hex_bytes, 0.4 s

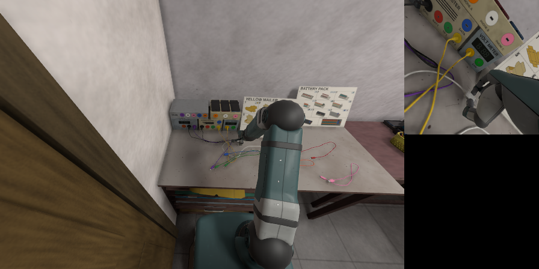R 267 739 605, 9 100 0, 6 -1 100, 3, tips 18 35 106, 18 63 108, 7 45 63. Base. Camera 757, 0 74 68, 100 0 0

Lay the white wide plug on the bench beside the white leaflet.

43283A7ED82580498EFFF800800800800800800800800800800800800
